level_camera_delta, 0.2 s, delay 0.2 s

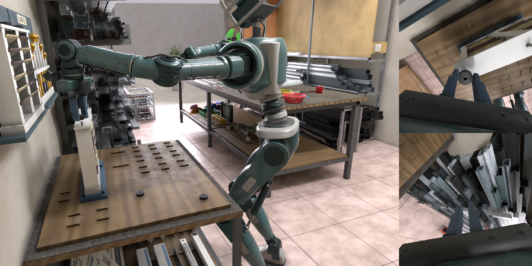R -214 178 1593, -81 57 15, -56 -82 11, 13. L -397 218 927, 1 100 0, 32 0 95, 29. Base. Camera 532, -1 30 95, 100 3 0

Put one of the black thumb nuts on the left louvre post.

R500500500 L500509500500500500494 B500500500
